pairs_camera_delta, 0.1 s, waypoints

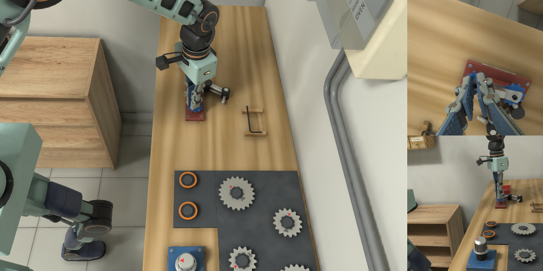R -29 -95 899, -6 54 84, -57 -71 42, 8. Base. Camera 769, 6 -55 -84

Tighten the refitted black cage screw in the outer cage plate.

position x=-1 y=-1 z=+0 rotation rx=-0.3 ry=+2.7 rz=+4.2 grip=+5 | base forward=+1 left=+1 turn_left=+0.0
